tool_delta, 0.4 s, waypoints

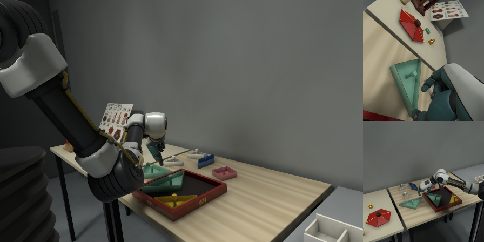R -122 317 940, 19 95 24, -45 -13 88, 22, tips 15 21 125, 15 72 125, 7 44 73, -10 40 65, -22 39 59. Base. Camera 408, -2 17 99, 100 9 0

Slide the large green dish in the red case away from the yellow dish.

R496396486487493477501t500500500i500500500m500500501r500500501l501500501 B500500500
